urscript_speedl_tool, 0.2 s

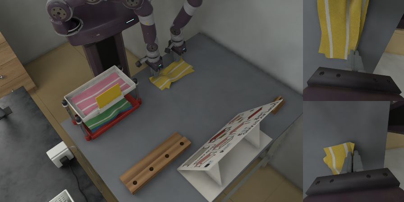R -63 1093 1002, 0 100 0, -64 0 77, 7. L 65 1092 1112, 0 100 0, -65 0 76, 3. Base. Camera 1122, -6 80 60, 100 8 0

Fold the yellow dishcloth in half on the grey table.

speedl(in_tool([0.001, 0.002, 0.004, 0.00, 0.00, 0.02]), a=5) # right
rq_move(208) # right
speedl(in_tool([0.000, 0.002, 0.001, -0.01, 0.01, 0.00]), a=5) # left
rq_move(238) # left
set_base([0.000, 0.000, 0.00])
